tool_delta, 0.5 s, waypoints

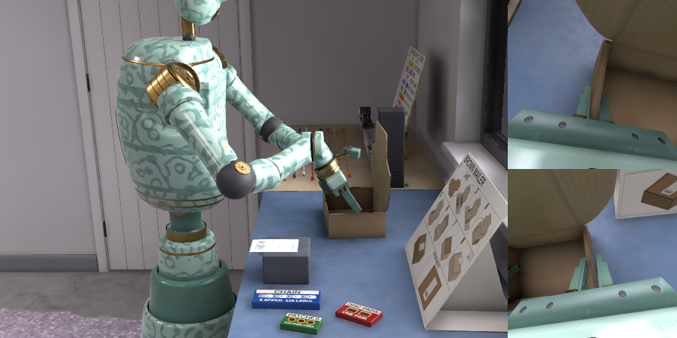R 249 605 1683, 54 84 2, 3 0 -100, 17. L 273 677 1922, 56 83 -1, -4 1 -100, 9. Base. Camera 702, -1 28 96, 100 4 0

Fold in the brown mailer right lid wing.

R582569470530517461491 L497500505500503499492 B500500500
